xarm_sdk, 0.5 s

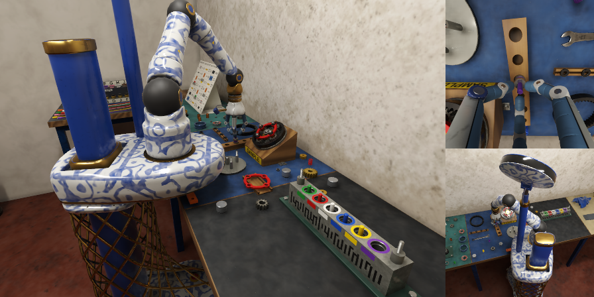R 290 383 73, 0 -1 -100, 18 98 -1, 22, tips 0 -19 145, 16 9 146, -17 10 146. Base. Camera 219 -753 509, 1 91 -41, 100 -2 -4
arm.set_servo_cartesian([289.7, 383.1, 73.4, -179.6, -0.1, 169.5])
arm.set_gripper_position(132)
arm.move_thumb(0.0, -19.3, 145.4)
arm.move_index(16.1, 9.2, 145.5)
arm.move_middle(-16.7, 9.7, 145.6)
base.move(0.0, 0.0, 0.0)

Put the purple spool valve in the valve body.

arm.set_servo_cartesian([289.6, 383.3, 71.1, -179.7, -0.1, 169.4])
arm.set_gripper_position(91)
arm.move_thumb(0.0, -16.0, 146.5)
arm.move_index(13.5, 7.2, 146.4)
arm.move_middle(-14.1, 7.9, 146.2)
